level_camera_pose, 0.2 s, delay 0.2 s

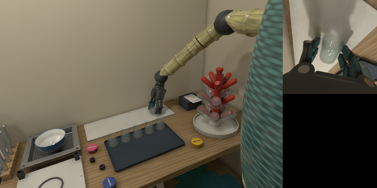R 33 634 1102, -25 96 -15, 51 0 -86, 66. Camera 673, -4 42 91, 100 9 0
R508659525475596485551500414066

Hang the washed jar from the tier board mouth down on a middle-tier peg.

R506659524501600501551500414066
